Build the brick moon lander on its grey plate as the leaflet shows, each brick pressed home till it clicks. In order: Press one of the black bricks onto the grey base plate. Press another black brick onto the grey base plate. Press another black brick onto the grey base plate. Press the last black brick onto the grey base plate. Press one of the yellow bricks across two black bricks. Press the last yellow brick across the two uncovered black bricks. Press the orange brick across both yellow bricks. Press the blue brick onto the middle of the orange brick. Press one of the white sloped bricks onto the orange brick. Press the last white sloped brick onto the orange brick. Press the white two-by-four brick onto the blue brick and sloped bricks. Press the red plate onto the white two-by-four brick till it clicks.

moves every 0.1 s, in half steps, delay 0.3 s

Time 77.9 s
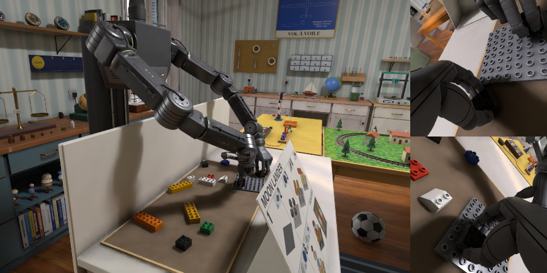C516 R541612484500600500524500597026t513518604i520556605m505556603r491536547l482535542e477534438 L566614510500600500461500592026t512480604i519442605m504442605r492466548l482466544e522522576

Li499515496m500512496r500499499l500499499
hold
hold
R499498502
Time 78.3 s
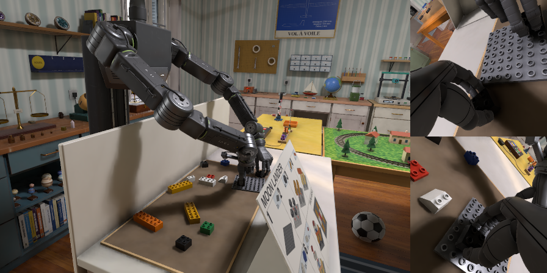C516 R541611484500600500524500597026t513518604i520556605m505556604r491536547l482535542e477534438 L566614510500600500461500592026t513480604i519442605m505442605r491465547l482465543e523522576

R497494501
R496492500
R495494497500502500500
R494500498
R496506500
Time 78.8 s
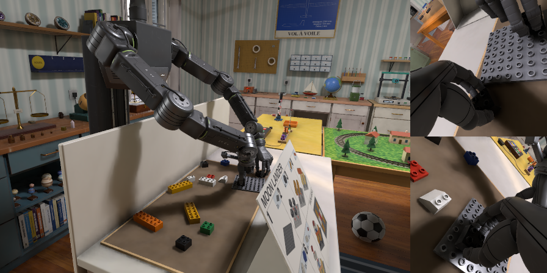C516 R541611484500600500524500597026t513518604i520556605m505557604r491536547l482535542e476533437 L566614510500600500461500592026t513480604i520442605m505442605r491465547l482465542e523522576

R496506500
R496502500
R497502501
R499502502
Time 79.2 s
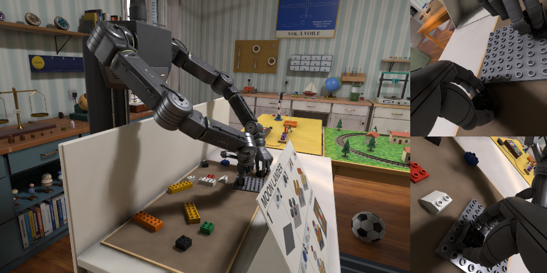C516 R540611484500600500525500597026t513518604i520556605m505557604r491536547l482535542e476534437 L566614510500600500461500592026t513480604i520442605m505442605r491465547l482465542e523522576

R500502500
R501502498
R499502497
R496502495
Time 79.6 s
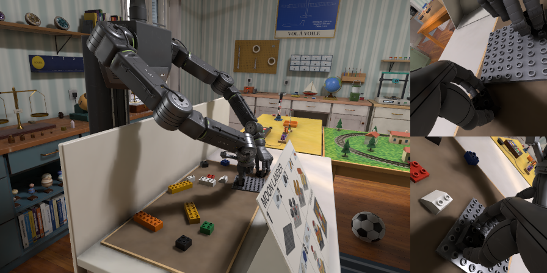C516 R540611484500600500525500597026t513518604i520556605m505556604r491536547l482535542e476534437 L566614510500600500461500592026t513480604i520442605m505442605r491465547l482465542e522522576

R497502498
R497502501
R497502501
hold
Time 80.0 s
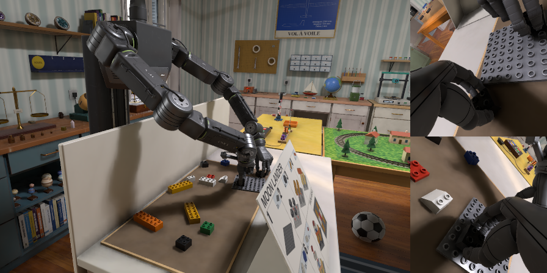C516 R540611484500600500525500597026t513518604i520557605m505557604r491536547l482535542e476534437 L566614510500600500461500592026t513480604i520442605m505442605r491465547l482465542e523522576

hold
R497504501t502533487i498484494m500485493
R497506501t502534487i498483494m500484493
R497508501t503534486
R497508501t503535486
R497510501
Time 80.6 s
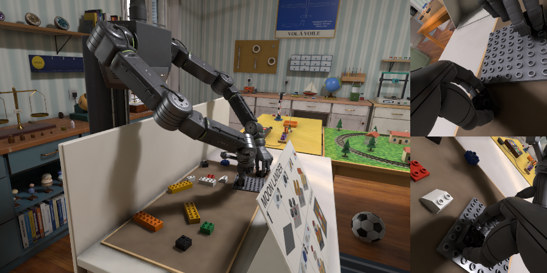C516 R540612484500600500525500597026t513518604i520556605m505556604r491536547l482535542e476534437 L566614510500600500461500592026t513480604i520442605m505442605r491465547l482465542e522522576

R497514501
R497516501
R498518499
R497518498
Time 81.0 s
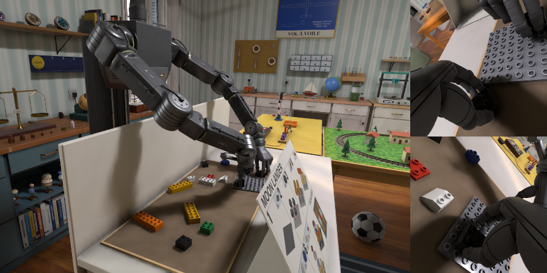C516 R540612484500600500525500597026t513518604i520556605m505556604r491536547l482535542e476534438 L566614510500600500461500592026t513480604i520442605m505442605r491465547l482465542e522522576

Rm499486495
hold
hold
R496510500t501519495i499492498m500493498
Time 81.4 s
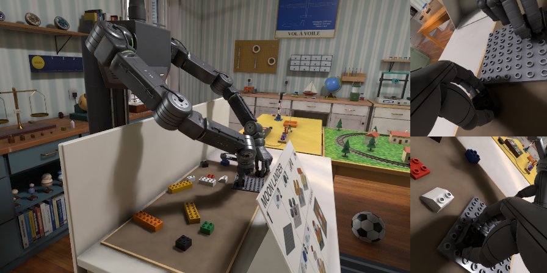C516 R540613484500600500525500597026t514518604i520556605m505556603r491536547l482535542e476534439 L565614510500600500461500592026t513480604i520442606m505441605r491465547l482465542e522522576

R496504500t500499500i500499500m500499500
R498502499i500501500m500501500
R497498498t500499500i500502500m500502500 L500498500
R497494498t500499500i500502500m500502500 L498484499
R497488498t500498500i500503500m500502500 L498468499e517466504
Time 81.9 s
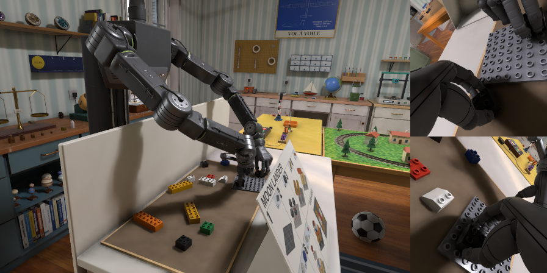C516 R540613484500600500525500597028t513515604i520556605m505556603r491536547l482535542e476535438 L566614510500600500461500592026t513480604i520442605m505442605r491465547l482465542e522522576

R497476501t500494500i500508500m500509501r500499503l500499503 L503448492500494500500e527442498
R497458501t500490500i500514501m500515502 L510438485500488500500e529438492
R495430497t499492500i500512500r500498506l501498505e504466453 L522452474500476500500e521460478
R493404493r500500503l500500503e502454437 L531474463500466500500
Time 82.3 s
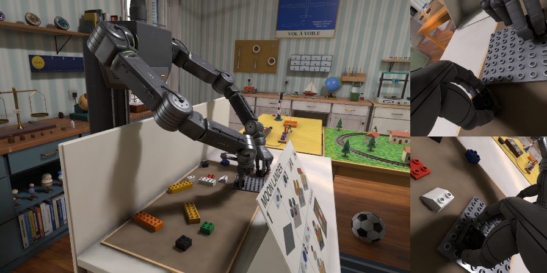C516 R540612484500600500525500597033t513514604i520560605m505559604r491536547l482535543e476534436 L566611510500600500460500592026t513480604i520442606m505441605r491465547l482465542e525516577

R487388480500502500500r500501503l500500502e496446424 L538490455500458500500
R478384467502504501500r500500502l500500501e485446419 L538494455500456500500
R467390448502506501500l500500501e471448415 L525496461500456500500
R456404431502508501500e456450413 L510496466501456498500
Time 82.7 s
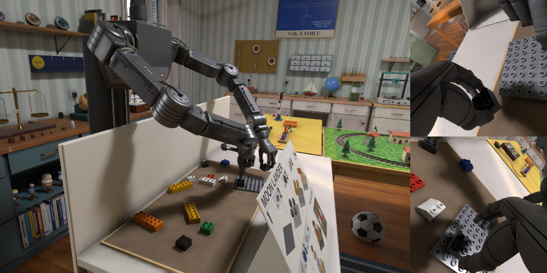C516 R540598483500600500525500597056t513505605i520573605m505573606r491535552l482534547e476527425 L571603505500600500446500584026t513480604i520442606m505441605r491465547l482465542e528513572

R448424414500510500500r500500501l501500501 L487498475501454498500
R441444403500510500500 L470498481499454497500
R437464394501510503500r500499501 L453498489498456499500
R435480390501512503500 L440498493498456499500
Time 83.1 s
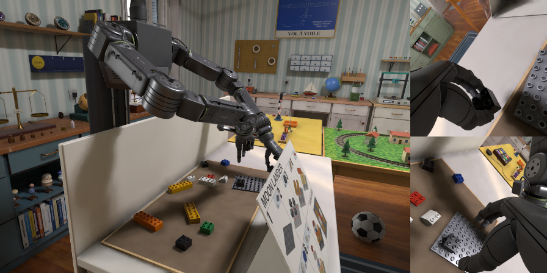C516 R533578471501600500530500595056t512504604i520573605m505573606r491535554l481534549e468517409 L575603497499600500423499564026t513480604i520442606m505441605r491465547l482465542e525519568

R436492388501512503500l500499501 L437506495500456500500
R433498389499512502500 L439516495501458498500e481532488
R433500389499512502500 L457526494500466500500
R433500389500512500500e414468464 L473532494500478500500
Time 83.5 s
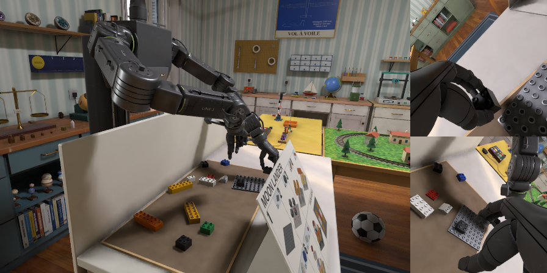C516 R522573452500600500537500593056t512504604i520573605m505573606r491534555l482533549e451513396 L566603496500600500409500540026t513480604i520442606m505441605r491465547l482465542e521526570

R435500390500512500500 L488524497500488500500
R437500391499514502500
R437502391499514502500 Lt502473490i498516495m500513495r500499500
R436506392499512502500
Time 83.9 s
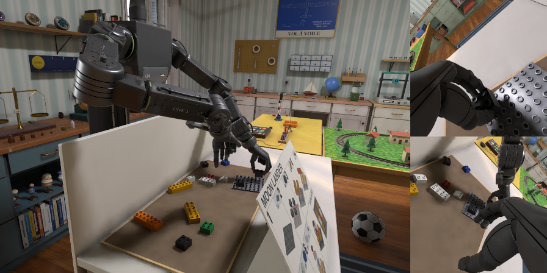C516 R510574431501600500544499590056t512504604i520573605m505573606r491534555l482533550e434507389 L560608495500600500403500525026t513480604i520442606m505441605r491465547l482465542e519530567

R436520395500512500500
R440540400500512500500
R447564412500510500500 L499500502
R456584427497508501500
